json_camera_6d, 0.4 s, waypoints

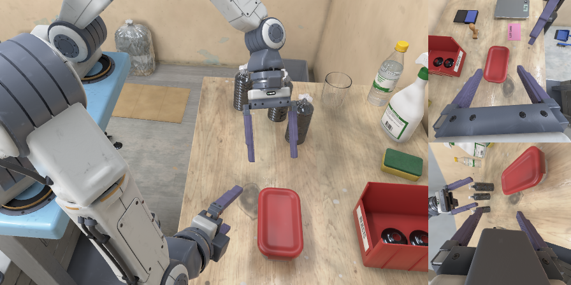R 32 133 679, 44 -23 87, -25 90 37, 80. L 124 25 735, 8 99 10, -99 9 -8, 80. Camera 767, 0 -66 -75
{"right": {"position": [0.032, 0.133, 0.679], "rotation": [0.863, 0.379, -0.335, -0.251, 0.896, 0.366], "gripper": 0.080}, "left": {"position": [0.124, 0.025, 0.735], "rotation": [0.086, 0.095, -0.992, -0.993, 0.090, -0.077], "gripper": 0.080}}

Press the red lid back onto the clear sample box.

{"done": true}
